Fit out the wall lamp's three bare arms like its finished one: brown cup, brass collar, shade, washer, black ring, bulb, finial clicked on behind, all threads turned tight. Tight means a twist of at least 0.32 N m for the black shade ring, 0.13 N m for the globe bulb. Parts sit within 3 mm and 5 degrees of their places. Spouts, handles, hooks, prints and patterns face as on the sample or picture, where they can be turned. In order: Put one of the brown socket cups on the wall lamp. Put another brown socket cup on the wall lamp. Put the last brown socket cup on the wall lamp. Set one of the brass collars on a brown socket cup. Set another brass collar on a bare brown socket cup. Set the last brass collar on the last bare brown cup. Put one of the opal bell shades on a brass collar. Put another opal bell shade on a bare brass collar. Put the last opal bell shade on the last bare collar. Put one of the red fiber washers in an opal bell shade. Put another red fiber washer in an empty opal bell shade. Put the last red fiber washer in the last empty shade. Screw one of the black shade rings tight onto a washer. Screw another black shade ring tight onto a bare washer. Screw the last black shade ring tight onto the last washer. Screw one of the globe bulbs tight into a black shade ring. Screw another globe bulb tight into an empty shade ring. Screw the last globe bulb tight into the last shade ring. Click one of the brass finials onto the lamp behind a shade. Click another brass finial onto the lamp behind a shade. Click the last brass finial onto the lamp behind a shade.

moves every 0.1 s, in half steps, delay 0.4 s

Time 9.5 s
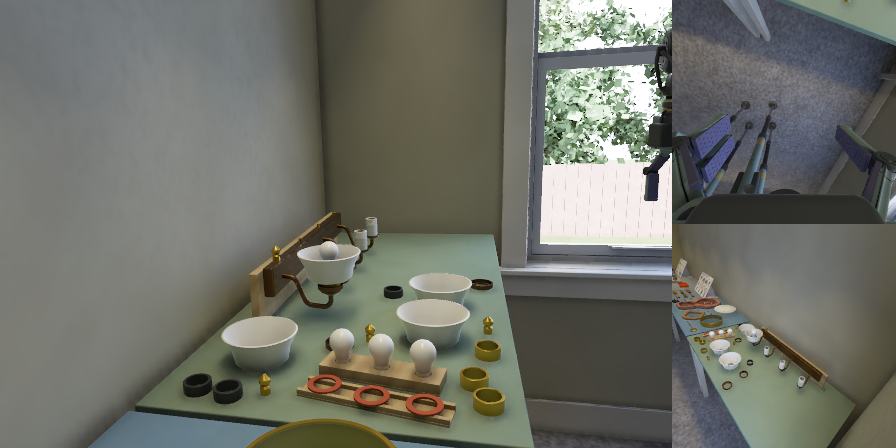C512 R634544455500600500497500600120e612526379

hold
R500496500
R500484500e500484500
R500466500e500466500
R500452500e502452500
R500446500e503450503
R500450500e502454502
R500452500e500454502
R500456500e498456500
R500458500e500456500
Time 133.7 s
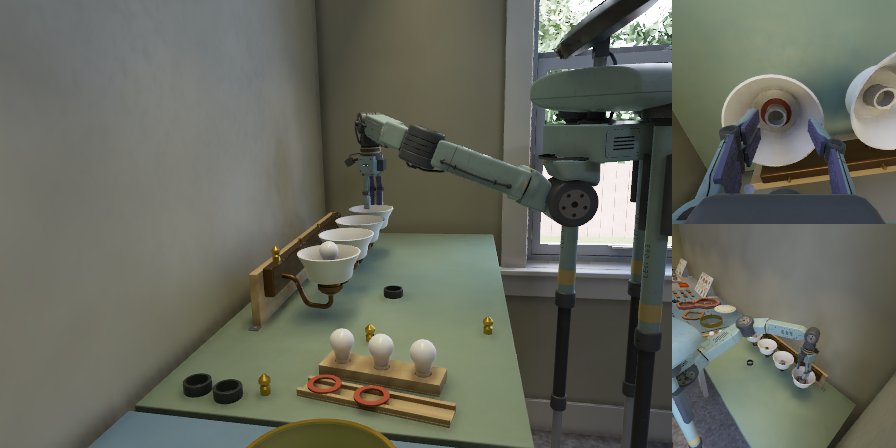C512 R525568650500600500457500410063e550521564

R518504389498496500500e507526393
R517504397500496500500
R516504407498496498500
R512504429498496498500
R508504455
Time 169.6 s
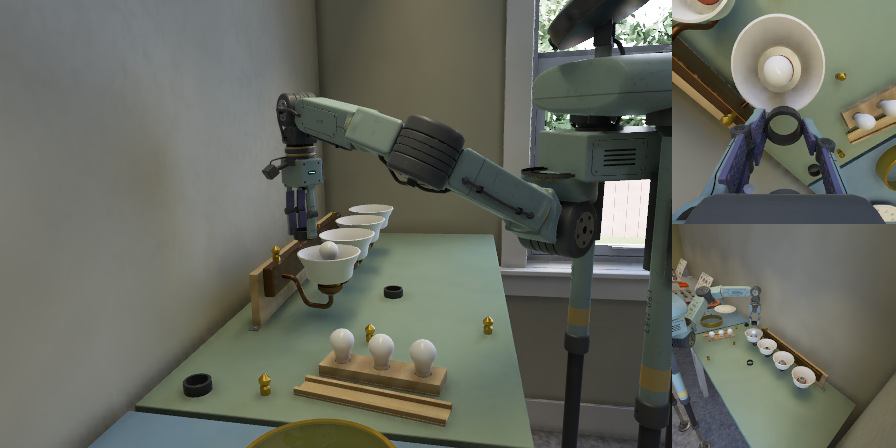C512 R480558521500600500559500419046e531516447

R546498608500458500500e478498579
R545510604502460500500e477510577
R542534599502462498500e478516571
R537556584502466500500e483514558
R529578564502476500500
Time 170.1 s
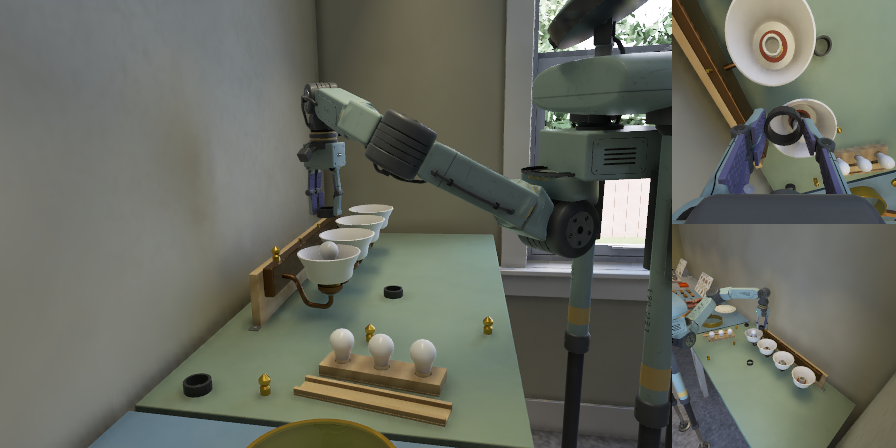C512 R492553548500600499584500445046e524514465

R518586541502486500500
R506570518502492498500
R501544504
R500522500500500500500
R500508500
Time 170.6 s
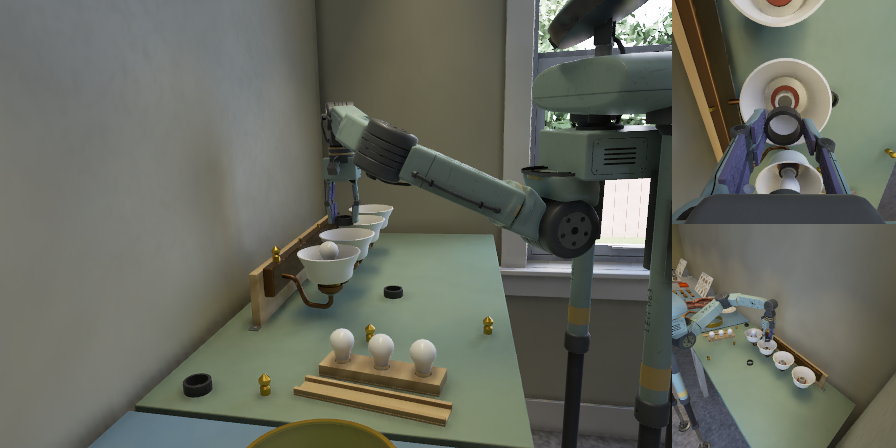C512 R502566570500600500595500470046e519517482

hold
hold
hold
hold
R500502500
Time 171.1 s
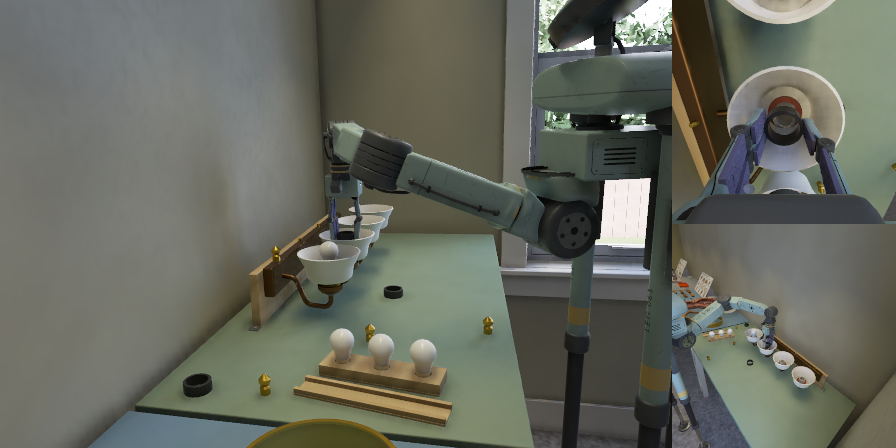C512 R502574571500600500596500472046e517521483

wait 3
R500510498
R502520498
R502526498
R500526500
R500526500
R500522500
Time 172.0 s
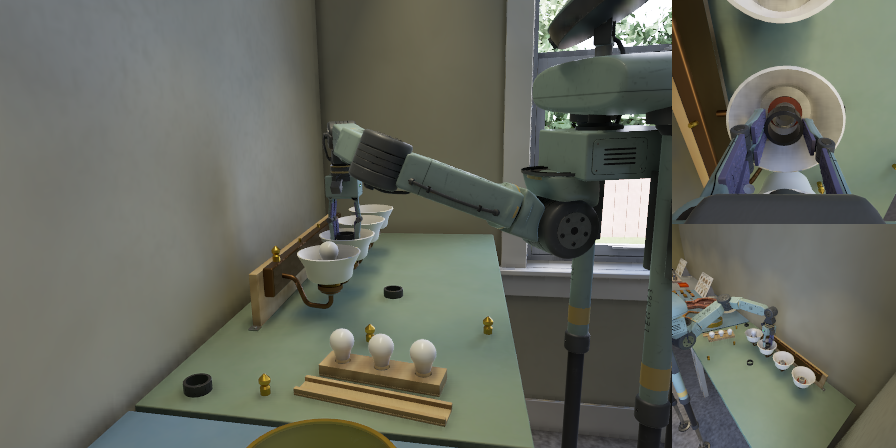C512 R502575571500600500596500472046e517522482

R500514500
hold
hold
R500512500500544500500
R500510500500590500500
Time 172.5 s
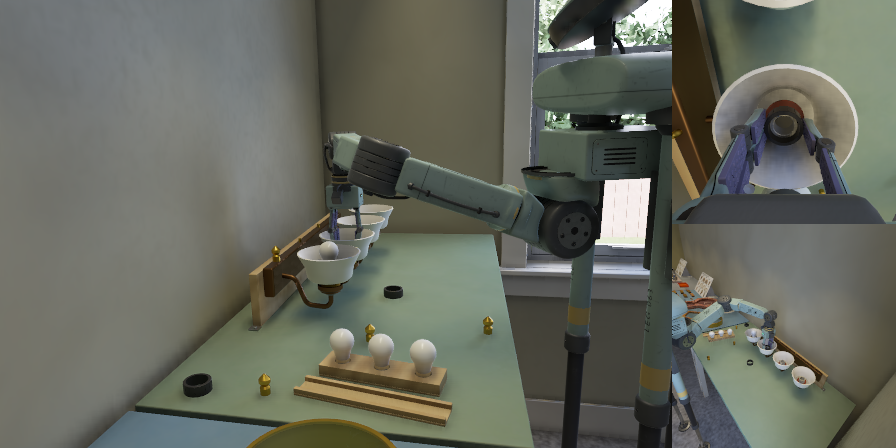C512 R502581571500600500596500472046e516524482

R500510500500616500500
R500510500500616500500e488538499
R500510500500616500500
R500510500500618500500
R500510500500618500500
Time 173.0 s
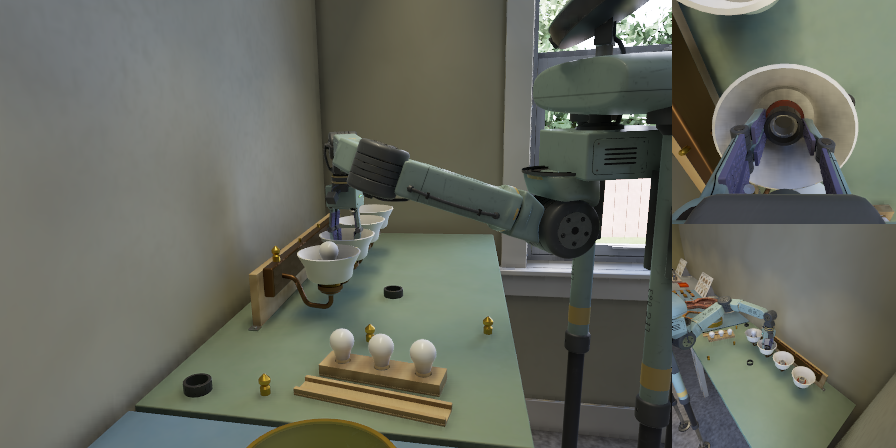C512 R502581571500600500584500446046e516526482

R500508500500618500500
R500508498500618500500
R500508498500618500500
R500508498500620500500e498510502
R500508498500616500500e500498498
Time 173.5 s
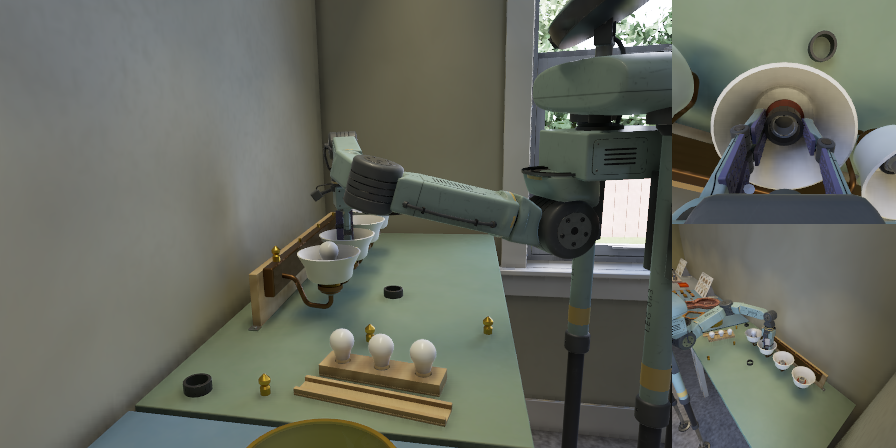C512 R502581571500600500499500400046e514533482

R500506498500616500500
R500506498500616500500
R500506498500618500500e500502502
R500506498500618500500e502492498
R500506498500616500500
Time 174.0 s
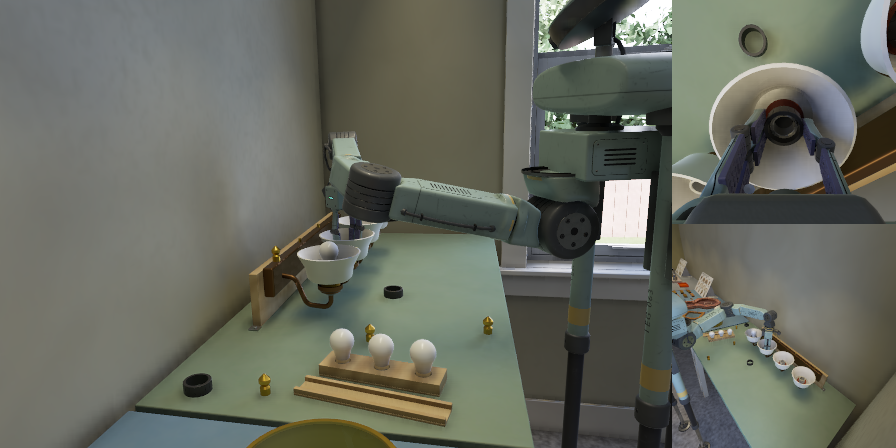C512 R502581571500600500413500450046e513536482

R500504498500616502500
R500504498500618502500e498504498
R500504498500616500500e502490498
R500504498500618502500
R500504498500616502500
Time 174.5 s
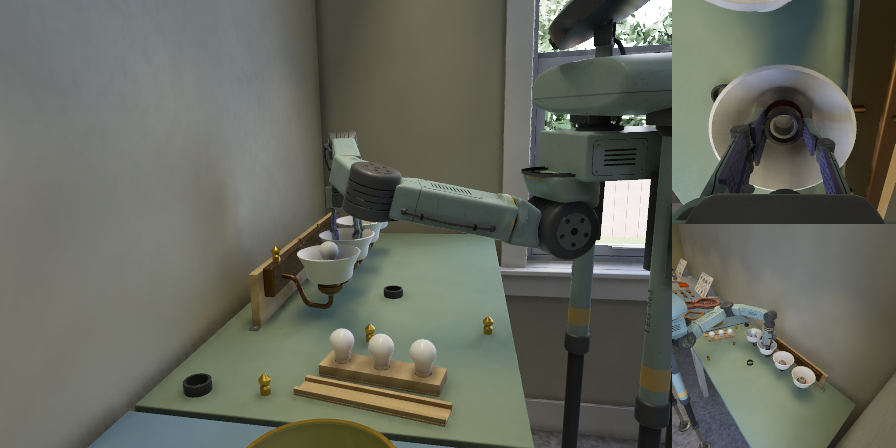C512 R502581571500600500412500547046e513536483

R500504498500616500500e499504496
R500502498500618500500e503488497
R500502498500616500500
R500502498500616500500
R500502500500616500500
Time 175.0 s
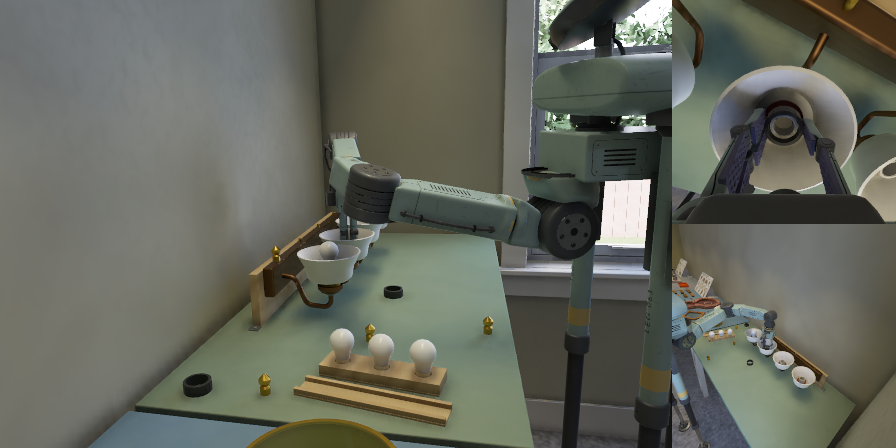C512 R502581571500600500494500600046e513537483

R500502500500610500500
R500502500500570500500
hold
hold
hold
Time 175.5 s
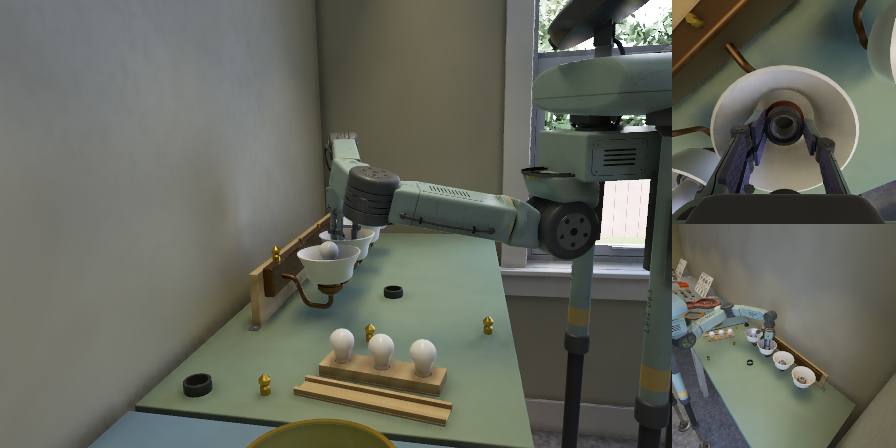C512 R502582571500600500583500556046e512538483

R500500500500500500510
R500500500500500500509
hold
hold
hold
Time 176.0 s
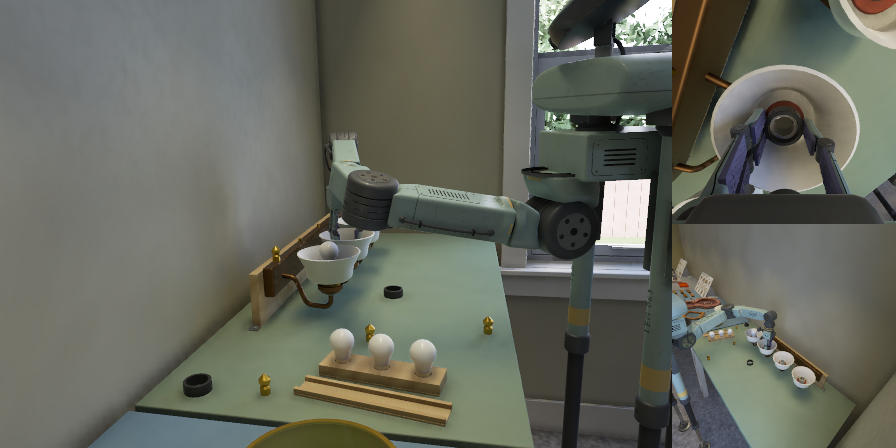C512 R502582571500600500596500528046e512540483

hold
R500500500500474500500
R500500500500430500500
R500500500500396500500
R500500498500384500500
R498500500500384500500
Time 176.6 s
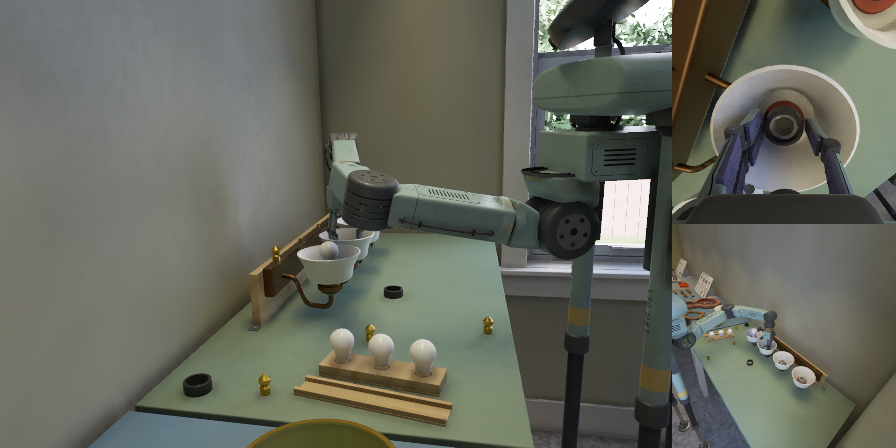C512 R502582571500600500596500528055e512540483

R500500500500384500500
R500502500500382500500
R500500500502384500500
R500500500502382500500
R500500500500384500500
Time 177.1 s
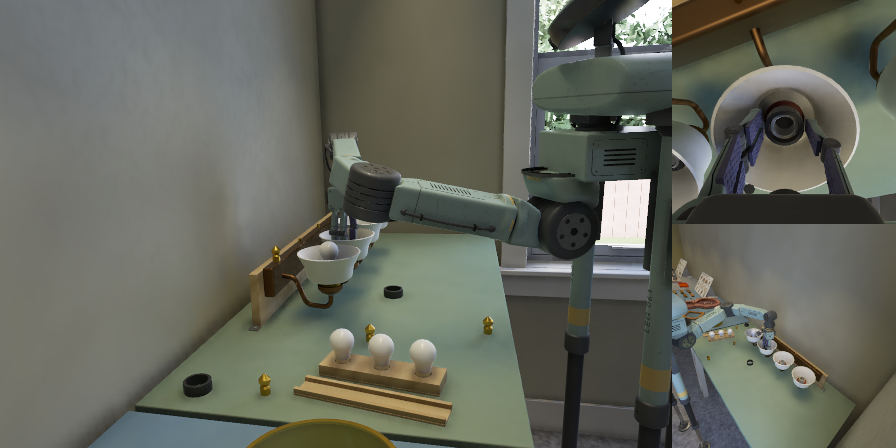C512 R502582571500600500544500590055e513535483

R500500500500384500500
R500500500500384500500
R500500500500384500500
R500498500502384500500e500498498
R500498500502382500500
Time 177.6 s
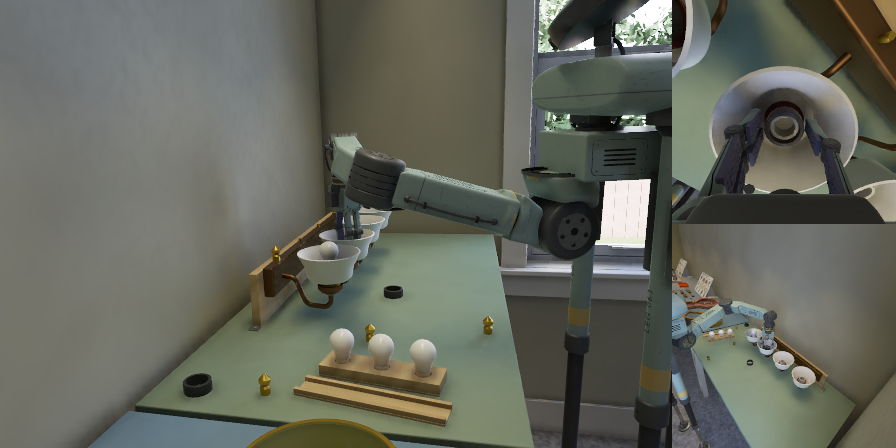C512 R502582571500600500444500583055e515529482

R500500500500382500500e498504498
R500500500500384500500e498504502
R500502500500382500500
R500502500500382500500e500502500
R500500500500384500500e500502500
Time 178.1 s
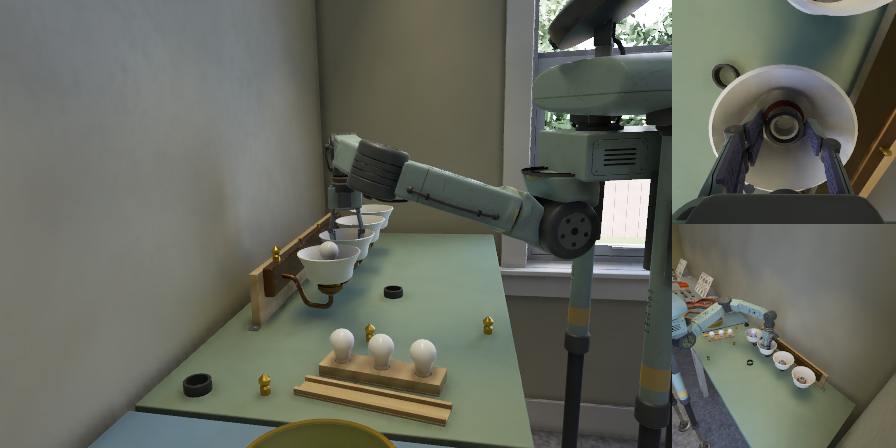C512 R502582571500600500400500495055e516525481

R500500500500384500500e502496500
R500498500500382500500e498504500
R500500500500384500500
R500500500500382500500e500502500
R500500500500382500500e498506500
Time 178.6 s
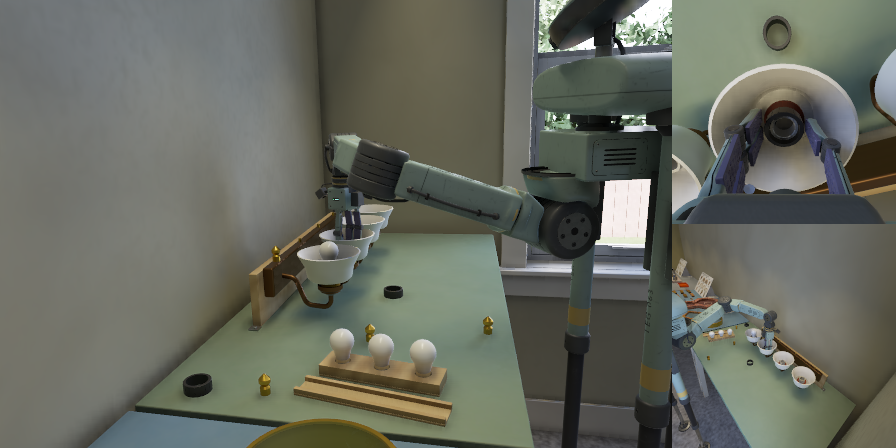C512 R502582571500600500453500412055e516526482

R502500500500380500500
R500500500500384500500
R500500500500384500500
R500500500502406500500
R500500500500452500500
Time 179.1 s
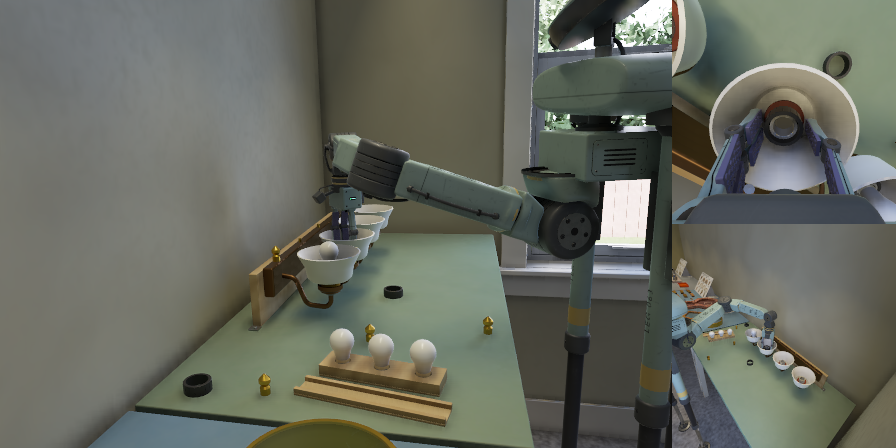C512 R502582571500600500553500415055e516526482

hold
hold
R500500500500502500486
hold
hold
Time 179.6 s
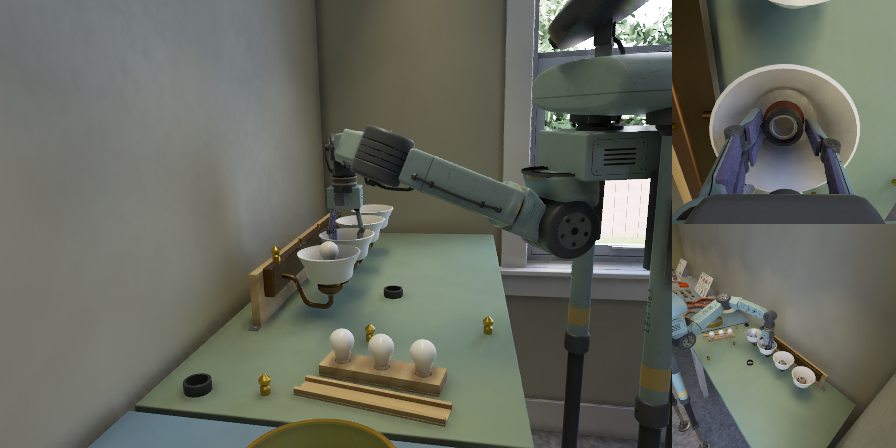C512 R502582571500600500598500482055e518520482

hold
hold
hold
R500500500500524500494e495514497
R500500500500568500500
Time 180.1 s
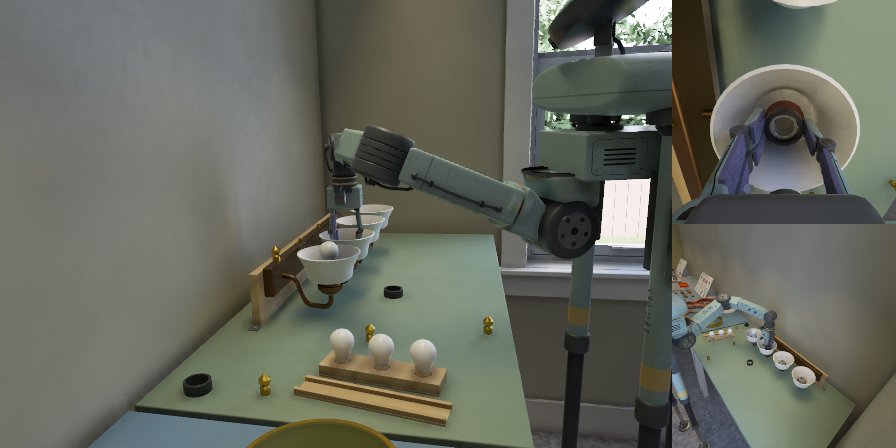C512 R502582571500600500598500482046e518520482

R500500500500604500500
R500500500500616500500
R500500500500620500500
R500500500500618500500
R500500500500618500500
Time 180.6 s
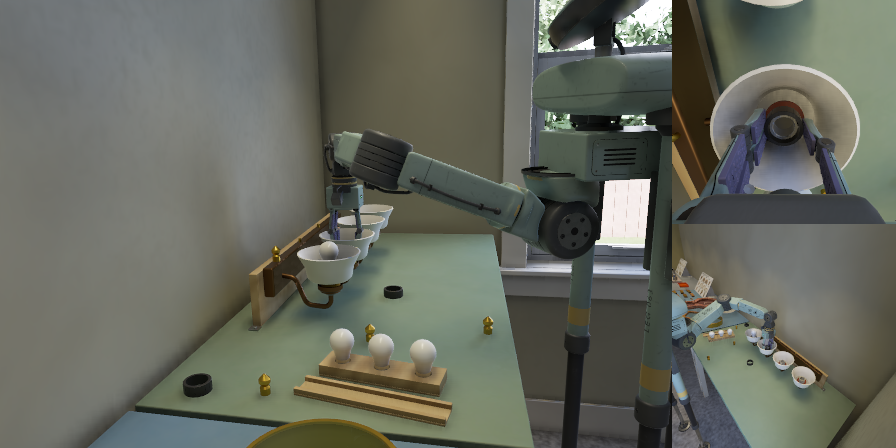C512 R502582571500600500592500462046e517522482

R500500500500616500500
R500500500500618500500e490534500
R500500500500620500500
R500500500500618500500
R500500500500618500500
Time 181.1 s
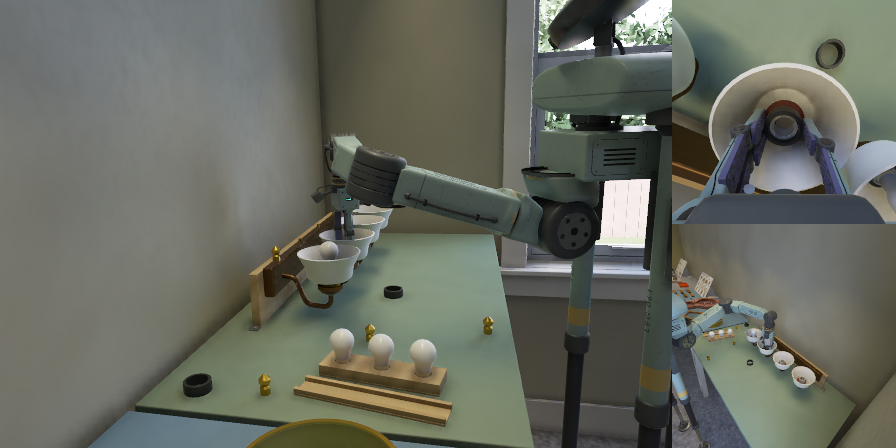C512 R502582571500600500514500401045e515529482

R500500500500616500500
R500500500500618500500e500500500
R500500500500618500500e502492498
R500500498500618500500
R500500498500618500500
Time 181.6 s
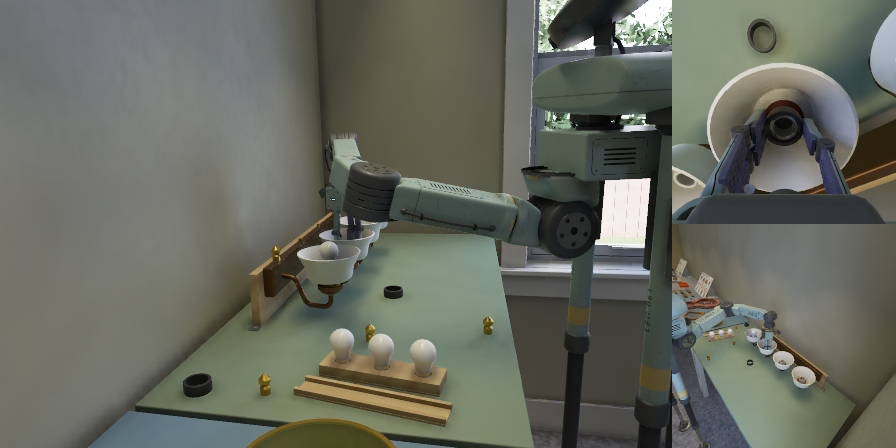C512 R502582571500600500421500438045e513536482

R500500498500618500500e500498498
R500500500500618500500e502488498
R500500500500618500500
R500500498500618500500
R500500498500620500500e500500498
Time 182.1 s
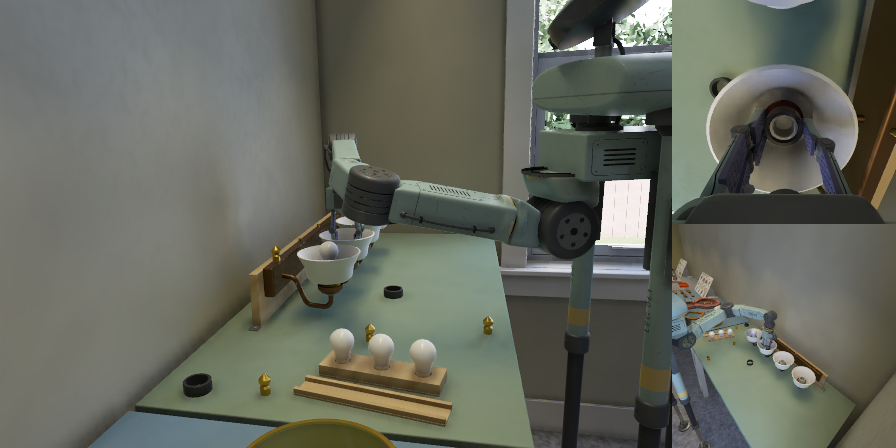C512 R502582571500600500407500537045e512538483

R500500498500618500500e502490498
R500500498500620502500
R500500498500618500500
R500500500500620500500e501498496
R500500500500616500500e503488497
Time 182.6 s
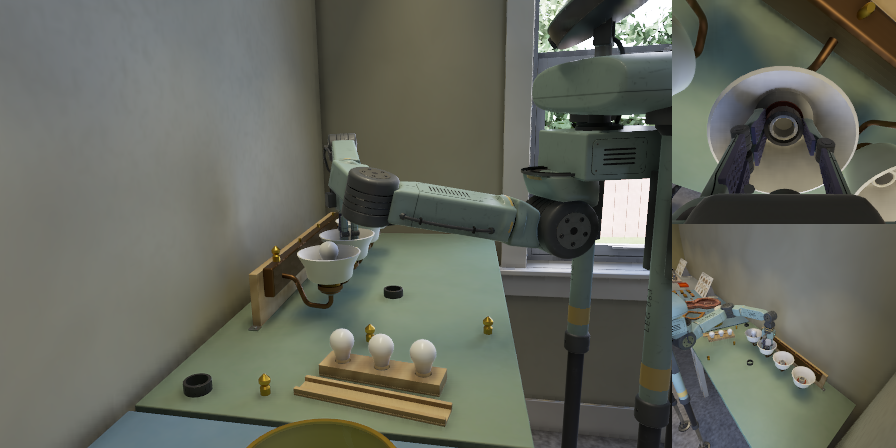C512 R502582571500600500484500599045e512538483

R500500500500618500500
R500500500500594500500
R500500500500550500500
hold
hold
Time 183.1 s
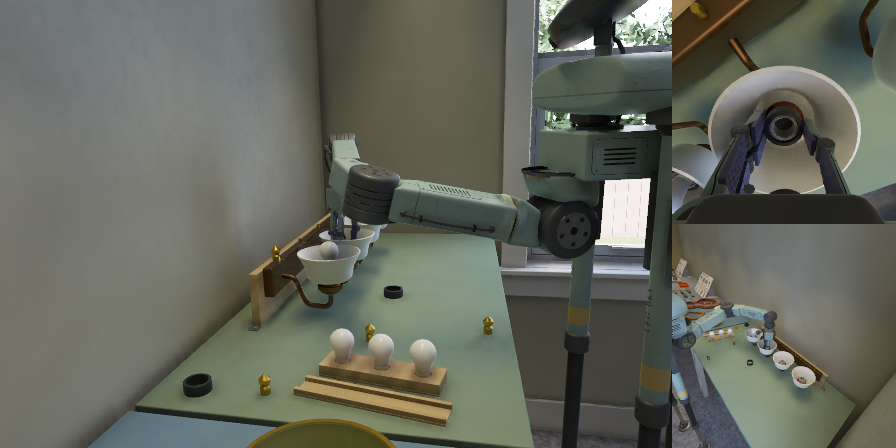C512 R502582571500600500578500563045e513537483

R500500500500500500510
R500500500500500500509
hold
hold
R500500500500492500500
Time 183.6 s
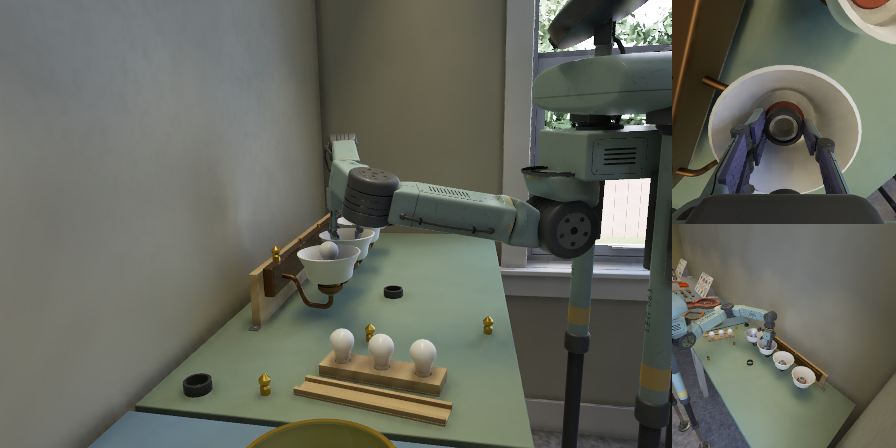C512 R502582571500600500597500525045e512538483

R500500500500454500500
R500500500500412500500
R500500500500388500500
R498500500500382500500
R500500500500380500500
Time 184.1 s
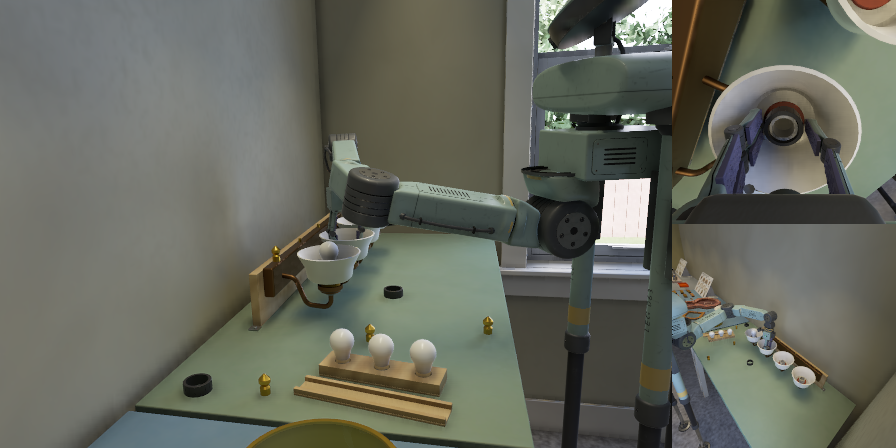C512 R502582571500600500596500527055e512538483

R500500500500382500500
R500500498500380500500
R500500500500380500500
R500500500500382500500
R500498500500384500500
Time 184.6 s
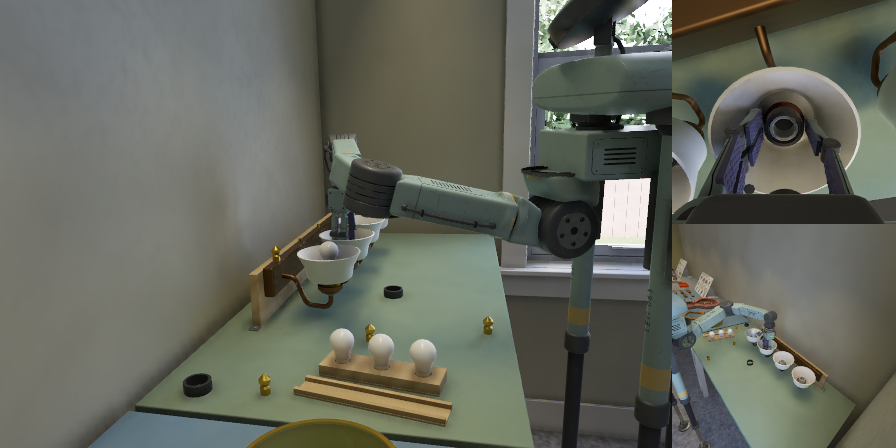C512 R502582571500600500538500592055e513533482

R500498500500382500500e507482497
R500500500502384500500e502496498
R500502500500382500500
R500500500500380500500e498504500
R500498500500380500500
